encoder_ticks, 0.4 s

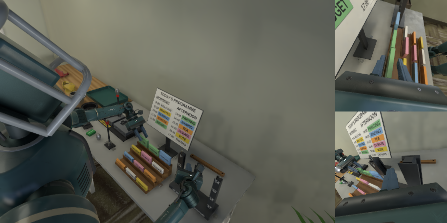R joints 18 -3 -16 85 -125 47 -42, 565 38 199, 56 78 -28, 76 -62 -20, 0. L joints 26 48 -17 56 -79 83 -94, 489 393 130, 22 -73 -65, -96 -29 0, 34. Torso joints 485. Base. Camera 135 -445 897, 44 72 -54, 87 -48 6
2253,2017,1864,3011,629,2586,1569,0,2349,2595,1851,2690,1148,2991,973,34,485,0,0,2048

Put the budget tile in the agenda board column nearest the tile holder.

2252,2018,1864,3012,628,2586,1569,1,2346,2597,1852,2697,1147,2987,974,0,485,0,0,2048
